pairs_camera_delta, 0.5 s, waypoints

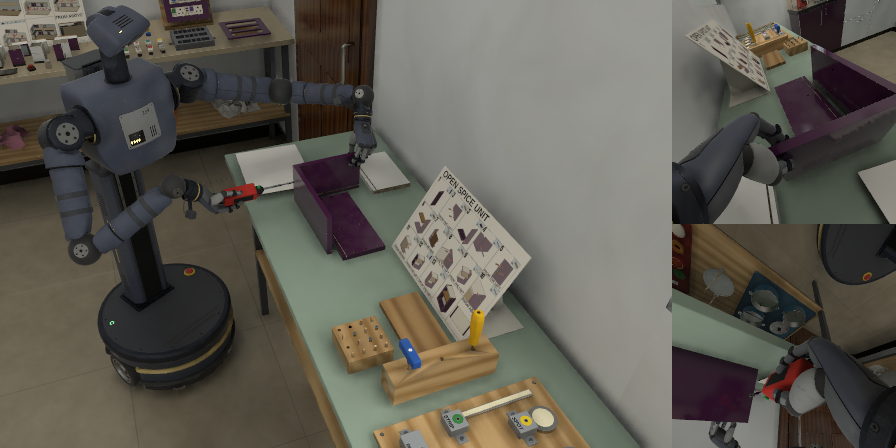R -308 -81 1929, 92 -22 32, -13 58 80, 28, tips 12 26 123, 22 61 123, 3 76 126, -12 75 120, -29 66 109. L 53 -209 2043, -34 81 48, -39 -58 72, 9, tips 15 -34 124, 24 -58 125, 6 -58 124, -10 -43 56, -22 -42 51. Base. Camera 2086, 1 -78 -63

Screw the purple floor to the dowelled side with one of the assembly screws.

R: position x=+5 y=-3 z=+1 rotation rx=+1.1 ry=-0.3 rz=-0.2 grip=-15 thumb thumb_x=+16 thumb_y=+45 thumb_z=-24 index index_x=-3 index_y=-16 index_z=-7 middle middle_x=+2 middle_y=-27 middle_z=-10 ring ring_x=+1 ring_y=-11 ring_z=-3 little little_x=+0 little_y=+0 little_z=+0 | L: position x=-2 y=+3 z=+0 rotation rx=+0.0 ry=+0.1 rz=+0.7 grip=-9 thumb thumb_x=+8 thumb_y=-47 thumb_z=-30 index index_x=-5 index_y=+26 index_z=-14 middle middle_x=-1 middle_y=+23 middle_z=-14 ring ring_x=+0 ring_y=+0 ring_z=+0 little little_x=+0 little_y=+0 little_z=+0 | base forward=+0 left=+0 turn_left=+0.0
